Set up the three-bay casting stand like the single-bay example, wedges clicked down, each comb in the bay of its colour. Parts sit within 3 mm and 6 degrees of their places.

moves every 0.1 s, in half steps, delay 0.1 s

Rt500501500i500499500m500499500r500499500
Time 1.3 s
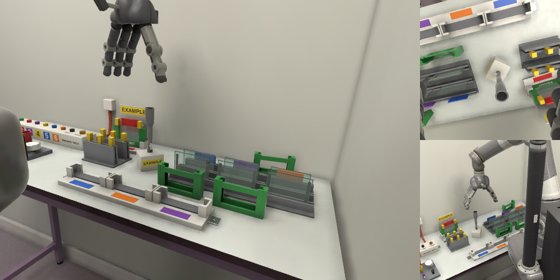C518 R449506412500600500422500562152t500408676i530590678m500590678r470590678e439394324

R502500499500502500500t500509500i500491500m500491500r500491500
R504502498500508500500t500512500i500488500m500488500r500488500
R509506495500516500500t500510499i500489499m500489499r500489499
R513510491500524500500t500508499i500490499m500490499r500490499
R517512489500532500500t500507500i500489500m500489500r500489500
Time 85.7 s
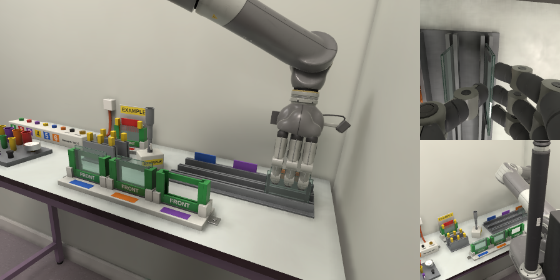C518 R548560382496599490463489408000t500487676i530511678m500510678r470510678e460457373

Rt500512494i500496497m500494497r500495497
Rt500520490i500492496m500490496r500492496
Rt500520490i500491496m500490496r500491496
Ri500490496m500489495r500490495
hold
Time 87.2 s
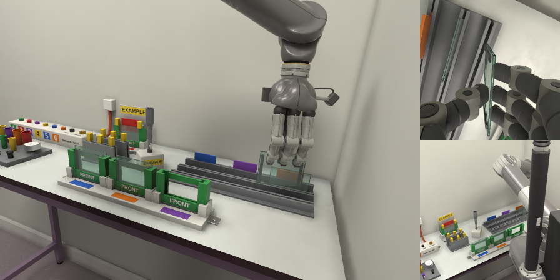C518 R540546381500599489501489401000t500488675i530509677m500509678r470509677e450441369

R437474487500410500500
R435474488498410501500
R438476489498410501500
R438478489500412500500e466430439
R437478487500412500500
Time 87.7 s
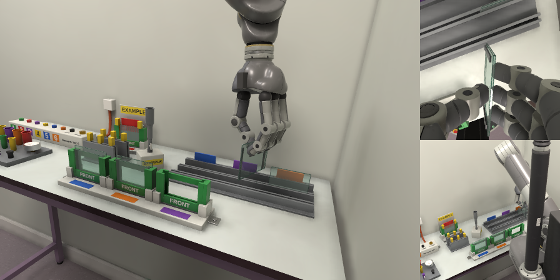C518 R521538378509599494582489444000t500488675i530509677m500509678r470509677e435414353

R437478487498410501500
R438480489498410501500
R440482488500412500500
R439484486500412500500
R439486486498412501500
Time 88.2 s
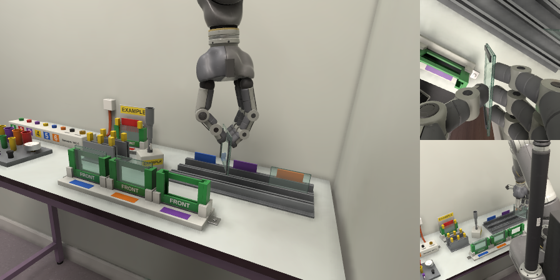C518 R505533375512599503598488518000t500488675i530509677m500509678r470509677e432400335

R440492488498412501500
R441500490501412502500
R445508490501418502500
R460518492500442500500
R478526496498466501500
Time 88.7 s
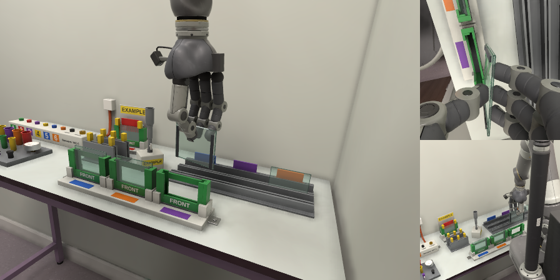C518 R488533372506599511547487588000t500488675i530509677m500509678r470509677e433393318

R490518498499484503500
R497506499
hold
hold
hold
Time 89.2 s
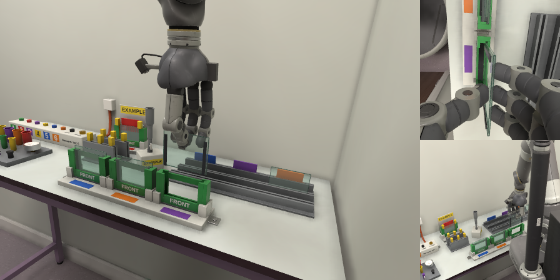C518 R485536371504599511537488592000t500488675i530509677m500509678r470509677e435393319

hold
hold
R501510502
R501520502
R501522502499500498500
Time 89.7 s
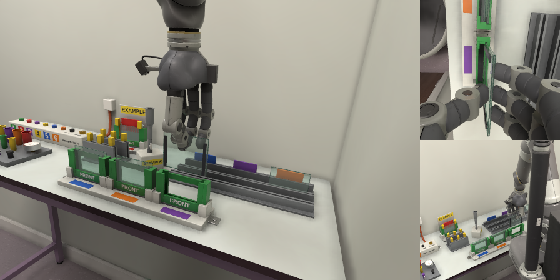C518 R486538372504599511537488592000t500488675i530509677m500509678r470509677e436394321

R500518500
hold
hold
R500500500
hold
R500502500
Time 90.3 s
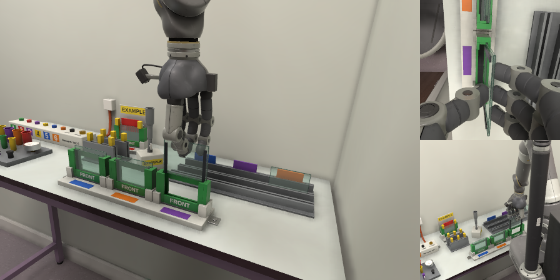C518 R486541372505599511537488592000t500488675i530509677m500509678r470509677e436395323

R500512500
R500524500
R500536500
R501544497e517518534
R499542498m500488495r500491497
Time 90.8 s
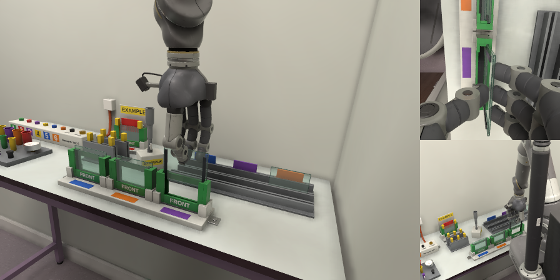C518 R486546372505599511537488592000t500488675i530509677m500509678r470509677e439397327

R500536500
R502526504
R504516507t500514493i500493497m500491496r500493497
R503508510t500505498i500498499m500497499r500498499
R503504510t500499500i500501500m500501500r500501500
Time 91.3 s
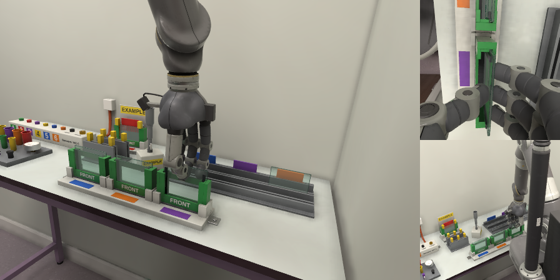C518 R486555372505599511537488592000t500488675i530509677m500509678r470509678e443401333

R502506508t500498500i500502500m500502500r500502500
R504508507t500501500i500501500m500501500r500501500
R503510505t500500499i500502500m500502500r500502500
R502510504t500499499i500504500m500505500r500505500
R499506498t500495499i500509500m500510500r500510500
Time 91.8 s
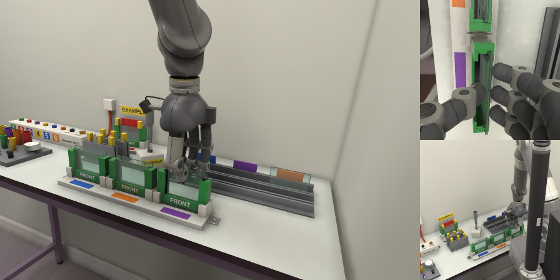C518 R486557374505599511537488592005t500483676i530512677m500511678r470511678e444403336

R498502492t500495499i500507501m500508500r500507500
Rt500495499m500504500
Rt500498500
Rt500500501
hold
